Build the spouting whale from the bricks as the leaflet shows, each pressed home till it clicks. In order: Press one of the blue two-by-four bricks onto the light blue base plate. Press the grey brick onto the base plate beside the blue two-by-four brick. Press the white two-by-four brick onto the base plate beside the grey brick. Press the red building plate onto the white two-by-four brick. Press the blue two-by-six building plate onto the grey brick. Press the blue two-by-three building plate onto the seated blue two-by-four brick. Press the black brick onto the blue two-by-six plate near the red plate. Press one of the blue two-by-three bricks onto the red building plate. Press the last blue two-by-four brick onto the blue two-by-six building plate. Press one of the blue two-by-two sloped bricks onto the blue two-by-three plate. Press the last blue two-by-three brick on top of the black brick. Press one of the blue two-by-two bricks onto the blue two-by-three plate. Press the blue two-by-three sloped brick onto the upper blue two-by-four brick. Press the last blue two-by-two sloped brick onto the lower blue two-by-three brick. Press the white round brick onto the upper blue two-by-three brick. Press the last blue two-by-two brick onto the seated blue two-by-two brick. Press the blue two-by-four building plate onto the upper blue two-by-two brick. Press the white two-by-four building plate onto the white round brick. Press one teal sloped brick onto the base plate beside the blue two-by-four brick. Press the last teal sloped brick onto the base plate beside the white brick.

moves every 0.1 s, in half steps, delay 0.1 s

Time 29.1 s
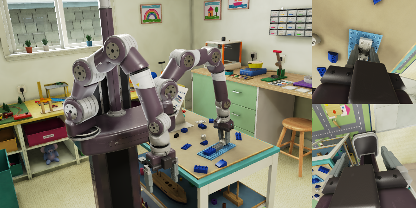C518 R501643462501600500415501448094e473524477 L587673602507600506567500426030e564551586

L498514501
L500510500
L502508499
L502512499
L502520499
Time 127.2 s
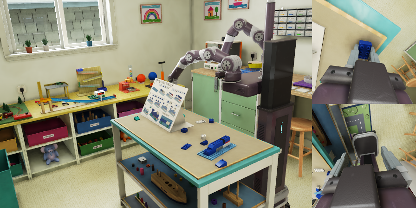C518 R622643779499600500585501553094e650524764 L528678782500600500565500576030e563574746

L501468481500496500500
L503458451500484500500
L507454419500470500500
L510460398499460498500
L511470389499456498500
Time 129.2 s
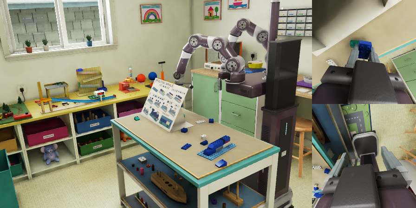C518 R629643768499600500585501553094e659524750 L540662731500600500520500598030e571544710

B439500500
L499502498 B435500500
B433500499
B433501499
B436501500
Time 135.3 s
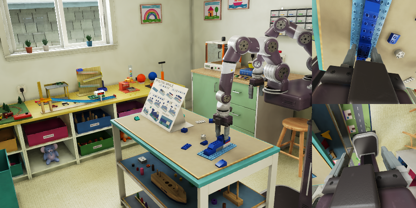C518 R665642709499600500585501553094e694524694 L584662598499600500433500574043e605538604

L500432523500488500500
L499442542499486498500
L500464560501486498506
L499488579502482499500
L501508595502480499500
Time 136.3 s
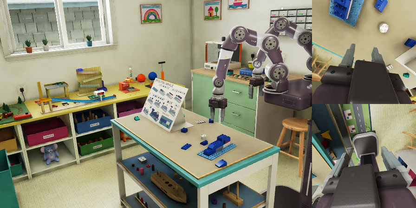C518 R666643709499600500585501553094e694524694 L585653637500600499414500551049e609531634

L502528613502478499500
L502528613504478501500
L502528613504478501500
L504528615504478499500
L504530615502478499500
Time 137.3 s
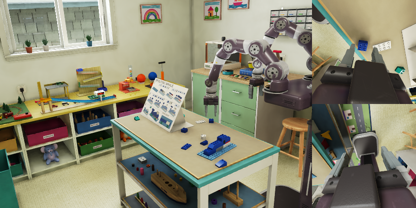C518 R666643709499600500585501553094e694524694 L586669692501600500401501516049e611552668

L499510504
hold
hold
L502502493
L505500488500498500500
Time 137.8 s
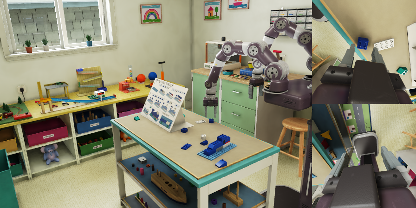C518 R666643709499600500585501553094e693524694 L586670693500600500401500516049e611552668

L504500491
hold
L499502498
hold
L499504498
L499510498
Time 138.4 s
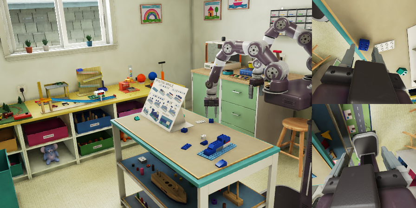C518 R666643709499600500585501553094e693524694 L587670691500600500401500515049e611552668

L499518498
L499528498
L501536496501502502500
L499534498
L499524498500500500500
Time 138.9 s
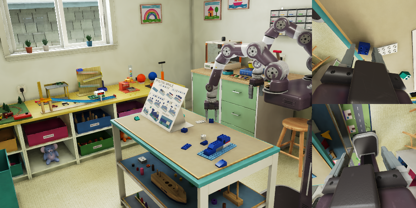C518 R666643709499600500585501553094e693524694 L587677691500600500401500516049e610557669

L499512498
hold
hold
L499502498500500500460
L499502498500500500460
L499502498500500500460
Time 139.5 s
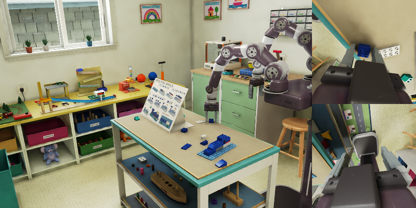C518 R666643709499600500585501553094e693524694 L587678691500600500401500516031e609558670

hold
L499500498
L498486492
L495470483500502500500
L488460456500506500500
L483458428500510500500
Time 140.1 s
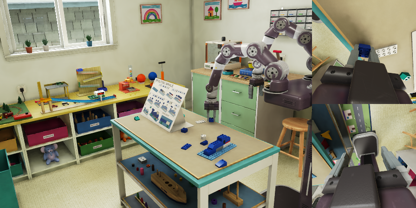C518 R666643709499600500585501553094e693524694 L586673689500600500401499517030e609553666

L477462409500514500500
L475470399498516499500
L473478393498516499500
L473480391498516501500
L473480391498516501500
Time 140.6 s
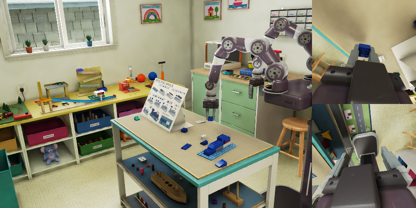C518 R665643709499600500585501553094e693524695 L580664664500600501405500530030e604542648

L473478393498516501500
L471478394498518501500
L473480391498518501500
L473480391498516499500
L473480393498516499500
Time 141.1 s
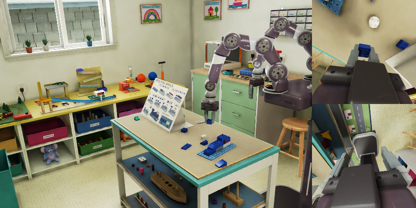C518 R666643709499600500585501553094e694524695 L574658636500600501410499545030e602537629

L473480393498516501500
L473480391498516501500
L473478391498516501500
L471480392498518501500
L471480394498518499500
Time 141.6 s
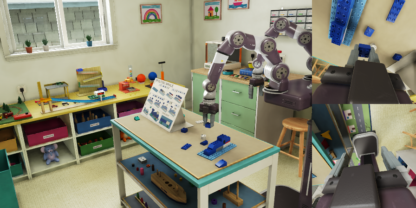C518 R666643709499600500585501553094e694524695 L568651608499600501418499557030e602534611

L471482394498516499500
L475490401498514501500
L478502411498514501500
L480524427498512501500
L482544443498512501500
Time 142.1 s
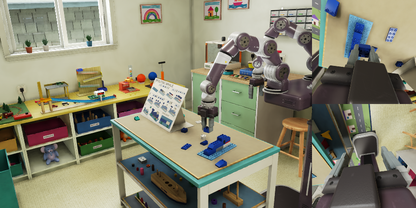C518 R666643709499600500585501553094e694524695 L561650581500600501428499569030e601539597

L487566460498512501500
L492578477498512501500
L495572489500508500500
L497554497
L498530499
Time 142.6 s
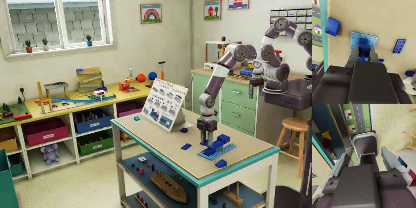C518 R666643709499600500585501553094e694524695 L560665576501600501433500574030e596552592

hold
L500504500
hold
L500504500
L505508503500502500500
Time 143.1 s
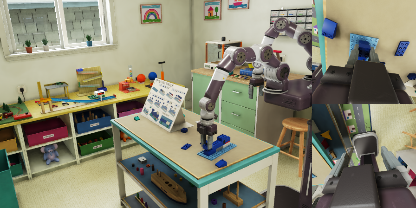C518 R666643709499600500585501553094e694524695 L560667576500600501433500574030e596553592

L510514506
L507516504
L502514501
L500510500
L498508501
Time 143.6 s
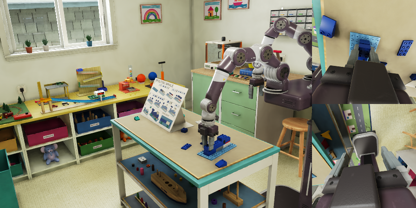C518 R666643709499600500585501553094e694524695 L562669577500600500434500575030e596554592

L498512501
L498518501
L499524498
L499528498
L500526500
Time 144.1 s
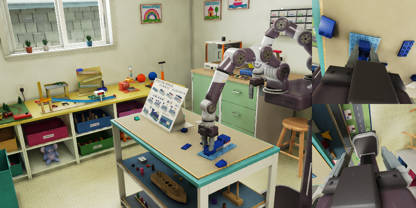C518 R666643709499600500585501553094e693524695 L562670577500600500434500575030e595555592

hold
hold
L500516500
L500506500500500500513
L500504500
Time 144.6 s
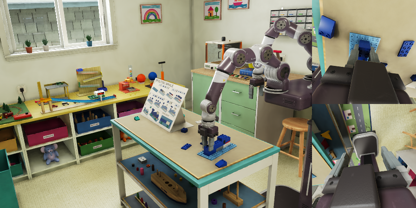C518 R666643709499600500585501553094e693524694 L562670577500600500434500575030e595555592

hold
L498500499
L498498499
L498486499
L499470498500502500500
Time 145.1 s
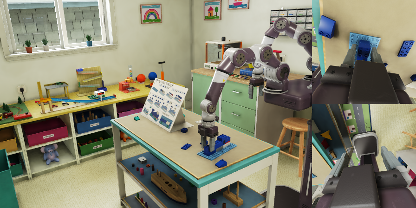C518 R666642709499600500585501553094e694524694 L562669577500600500434500575043e596553592

L502450493500506500500
L506438484500510500500
L511450466499514498500
L517476450499516498506
L522510434499516498500
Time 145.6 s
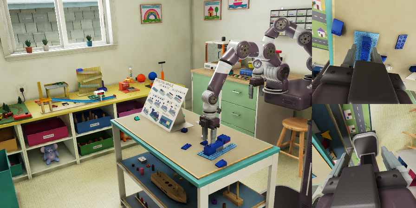C518 R666643709499600500585501553094e694524695 L564656571500600500442500581049e601544590

L525534425500518500500
L527554422500520500500
L524562429500518500500
L516554450500512500500
L509542473
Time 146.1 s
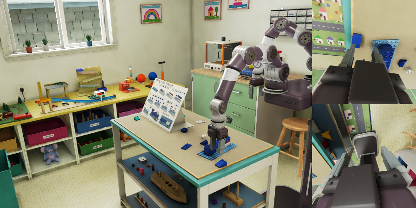C518 R666642709499600500585501553094e694524695 L571666554500600501454499589049e603554578

L503526489
hold
hold
hold
hold
hold
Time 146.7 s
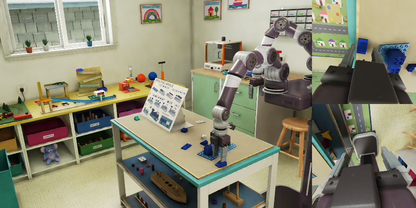C518 R666643709499600500585501553094e694524695 L571670552500600500455499589049e603557577

L498504501
hold
L498504501
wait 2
L505504497
L511504495
hold
L502502499
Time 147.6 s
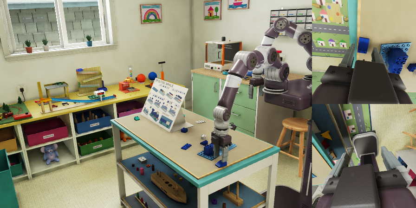C518 R666643709499600500585501553094e694524695 L573671551500600501455499589049e604556576

hold
hold
L499512498
L499520498499498498500
L499532498498498499500
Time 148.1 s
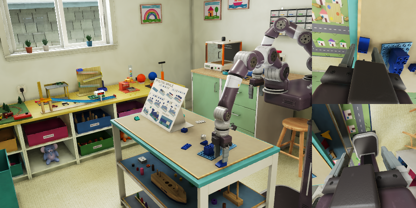C518 R666643709499600500585501553094e694524695 L573672552500600500455500589049e603558576

L499538498
L499534498
L499524498
L498514501
hold
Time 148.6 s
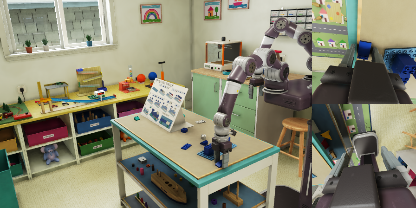C518 R666643709499600500585501553094e694524695 L574679551500600500454501589049e602563575

L498504499
L499504498500500500460
L499504498500500500460
L500502500500500500466
hold
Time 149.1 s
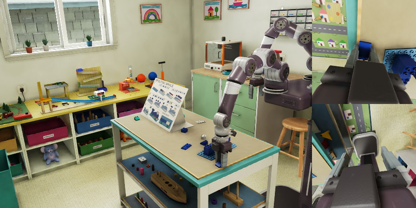C518 R666643709499600500585501553094e694524695 L574679551500600499454501589031e602563575

L498500499
L498490501
L497474505
L499458521500494500500
L500448537502490499500
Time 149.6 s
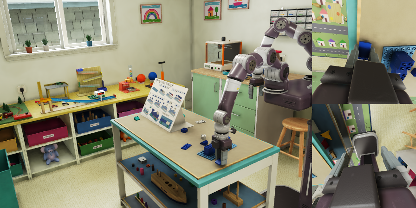C518 R666643709499600500585501553094e694524695 L573673553500600499453501588030e603557577

L502452560501486498500
L501460581501482498500
L502468591502480499500
L501476595502480499500
L503486595502482499500
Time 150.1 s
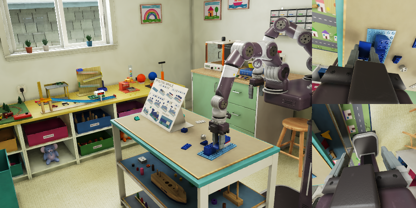C518 R666643709499600500585501553094e694524695 L574662574500600499440501580030e603544591

L501496587502484499500
L500508562
L499516534
L500516515502498499500
hold
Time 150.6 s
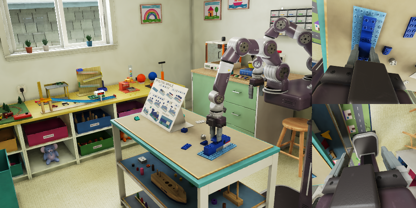C518 R666643709499600500585501553094e694524694 L574663588500600499434501575030e601542599

hold
hold
L505510503502500499500
L510516506
L507516504
L502512501
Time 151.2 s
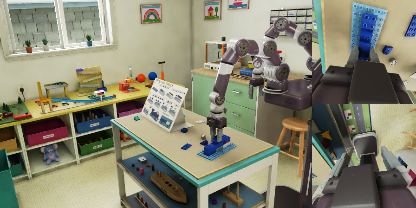C518 R666643709499600500585501553094e694524695 L576664589501600500434500575030e601544599

L498510501
L498508501
L498512501
L498518501
L498526501
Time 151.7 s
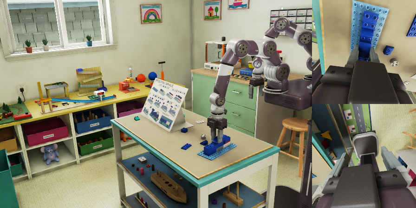C518 R666642709499600500585501553094e693524695 L576665589500600500434500575030e600544599

L498532501
L498528501
hold
hold
L500516500
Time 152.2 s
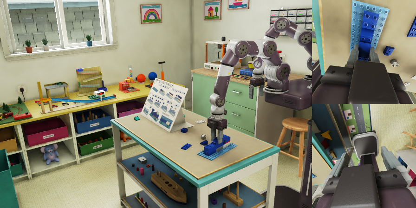C518 R666643709499600500585501553094e693524695 L576666589500600500434500575031e600545599

L500506500502500499512
L500504500
hold
hold
L498498501
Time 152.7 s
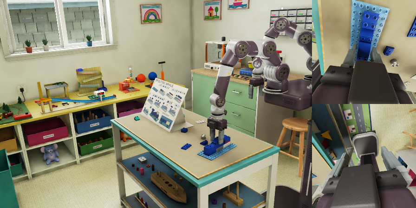C518 R666642709499600500585501553094e694524694 L576666589500600501434500575043e600545599

L498486501
L498470501
L495450503
L491440511
L483454523500492500500
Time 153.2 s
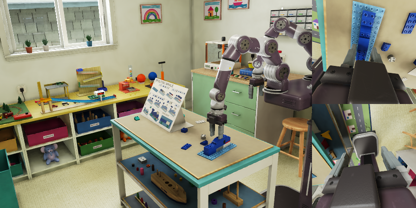C518 R666642709499600500585501553094e694524694 L575656591500600500434500575043e604537601

L477476531500480500506
L475498532500462500500
L477512529502446499500
L480520526502436499500
L482520524500434500500
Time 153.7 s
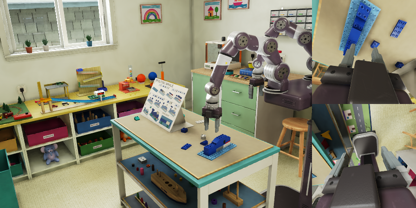C518 R666642709499600500585501553094e694524694 L569654599500600500410500544049e602537607

L483522523500434500500
L482524524502432499500
L483524523502432499500
L483524521501432502500
L483526521501432502500
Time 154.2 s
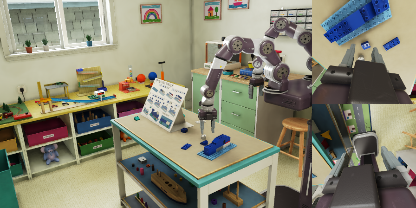C518 R666643709499600500585501553094e694524695 L565660605500600500401500483049e598542611

L483526523500434500500
L482532524500440500500
L480538526501450502500
L485538521501470502500
L489534513500488500500
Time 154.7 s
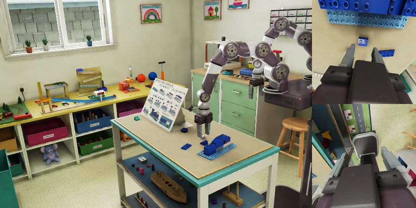C518 R666643709499600500585501553094e694524695 L561668612500600500421500439049e593549615

L493522506
hold
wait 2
L499504498
hold
L499504496
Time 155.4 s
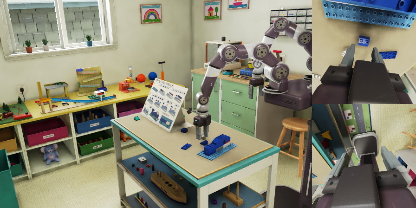C518 R666643709499600500585501553094e694524695 L560670612500600500421500438049e592552615

hold
hold
hold
L505502495
L510502491
L509502494
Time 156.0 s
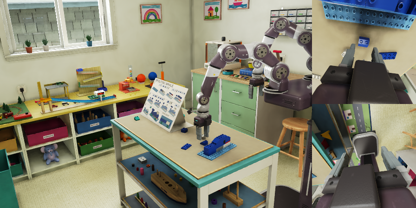C518 R666643709499600500585501553094e694524695 L561670611500600500421500438049e592551615

hold
hold
hold
L499510498
L499520498
L499532498
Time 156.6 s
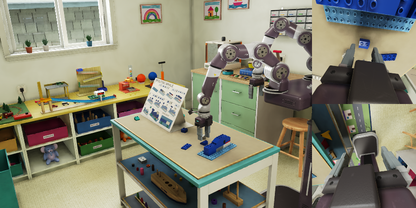C518 R666643709499600500585501553094e694524695 L562673611500600500421500438049e592552614

L500538500
L498534499
L499526498500502500460
L499514498501502502460
L500506500501500502469
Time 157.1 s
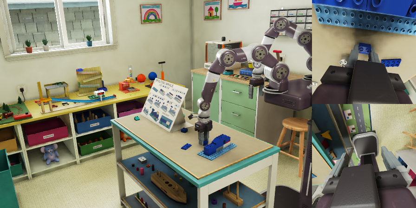C518 R666643709499600500585501553094e694524695 L562678611500600500421500439030e590558614

hold
L500504500
L504488499502502499500
L510468497502506499500
L523448494499528498500
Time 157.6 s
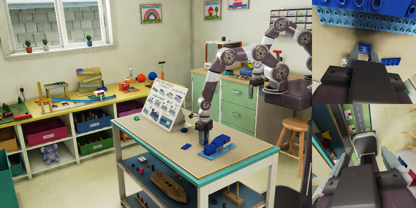C518 R665643709499600500585501553094e694524695 L563675611499600501420500440030e592554614

L537438490499550498500
L549436489499564498500
L555440487499570498500
L558442486499574498500
L560444486499574498500
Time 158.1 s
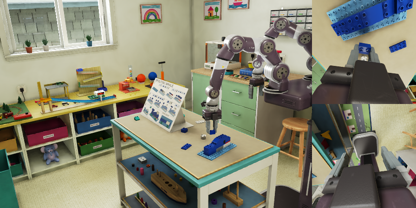C518 R666643709499600500585501553094e693524695 L575658609499600500400499493030e603537613

L564448485499574498500
L564456485499572498500
L558480486499564498500
L549508489499556498500
L531542492499556498500
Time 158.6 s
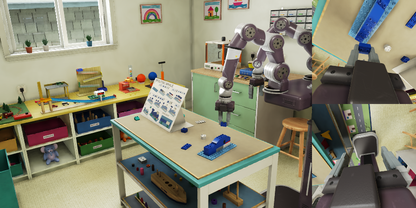C518 R666643709499600500585501553094e693524694 L591649606499600500415499552030e614527610

L517566493499556498500
L507566496500540500500
L502552499498520501500
L500530500
hold
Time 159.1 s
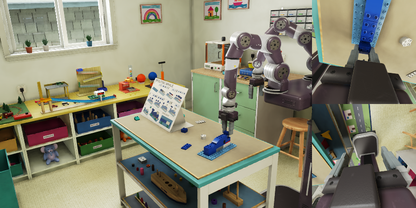C518 R666643709499600500585501553094e694524694 L594663605500600500434501575030e606537609

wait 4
L498502499
hold
hold
hold
L492506494502500499500
L487510491
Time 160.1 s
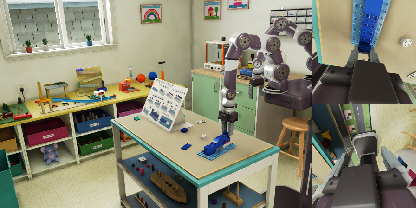C518 R666643709499600500585501553094e694524695 L593663605500600500434500575030e606537608

L490512492
L495512495
hold
L499508498
L499510498
